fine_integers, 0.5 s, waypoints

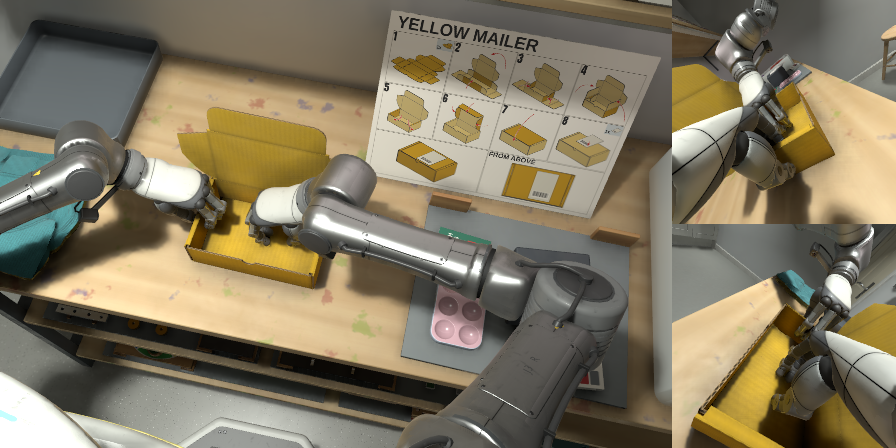R 511 -23 19, 1 0 -100, 4 100 0, 26, tips 15 30 134, 26 72 136, 7 72 135, -11 43 71. L 513 111 34, 6 -22 -97, -9 97 -22, 5, tips 17 -39 133, 25 -60 133, 7 -62 134, -11 -48 61. Base. Camera 101 -188 969, 43 7 -90, 20 -98 2
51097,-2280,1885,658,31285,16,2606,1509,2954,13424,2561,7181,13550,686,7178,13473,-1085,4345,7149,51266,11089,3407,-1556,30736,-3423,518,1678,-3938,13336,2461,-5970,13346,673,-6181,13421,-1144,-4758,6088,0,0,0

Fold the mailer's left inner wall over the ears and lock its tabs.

50858,-2397,714,705,31385,21,2839,1516,2868,13477,2588,7667,13667,691,7159,13533,-1086,4360,7183,51230,11092,2226,-1215,31182,-2915,428,1675,-3903,13402,2475,-6056,13342,674,-6273,13413,-1146,-4762,6183,-2,6,-2
